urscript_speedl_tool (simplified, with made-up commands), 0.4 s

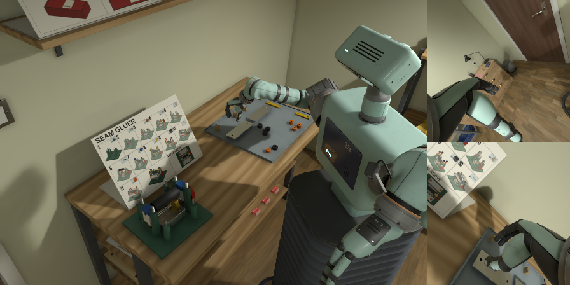R 85 837 1270, -1 100 -1, -74 0 67, 34, tips 13 16 104, 18 63 105, 4 62 105. L 222 516 328, 0 100 0, 84 0 55, 81, tips 13 10 103, 18 -89 104, 3 -90 105. Base. Camera 992, 0 61 79, 100 0 0

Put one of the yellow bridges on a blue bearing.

right: speedl(in_tool([-0.193, 0.029, 0.044, 0.00, 0.00, 0.71]), a=5)
right: rq_move(149)
right: set_thumb([0.000, 0.000, 0.000])
right: set_index([0.000, 0.000, 0.000])
right: set_middle([0.000, 0.000, 0.000])
left: speedl(in_tool([0.000, 0.001, 0.000, 0.00, 0.00, 0.00]), a=5)
left: rq_move(0)
left: set_thumb([0.000, 0.000, 0.000])
left: set_index([0.000, 0.000, 0.000])
left: set_middle([0.000, 0.000, 0.000])
set_base([0.000, 0.000, 0.000])
